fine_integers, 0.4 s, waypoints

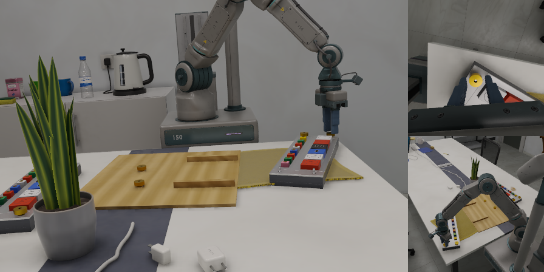R 339 429 60, 0 0 -100, 96 28 0, 33. Base. Camera 1643 87 355, -97 -4 -22, -3 100 -7
33851,42923,5989,-18875,-25101,-57,3343,0,0,0

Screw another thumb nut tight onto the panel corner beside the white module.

33757,42869,5980,-6674,-30694,-6,3343,-1,1,0
